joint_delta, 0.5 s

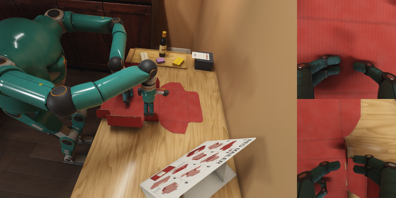R joints 112 52 -75 70 -88 88 -48, 641 -173 880, 7 0 -100, 2 -100 0, 25, tips 0 -21 129, 12 20 130, -12 21 130. L joints 109 35 -82 96 -107 77 -2, 517 -33 786, 23 -5 -97, 1 -100 5, 25, tips 0 22 129, 12 -20 131, -12 -20 130. Torso joints 383. Base. Camera 660 -677 1499, -4 68 -73, 100 8 3

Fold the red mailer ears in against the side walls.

R466488491501481463505485t500507500i500491500m500492500 L493500495501491492503505t500500500i500500500m500489507 B500500500
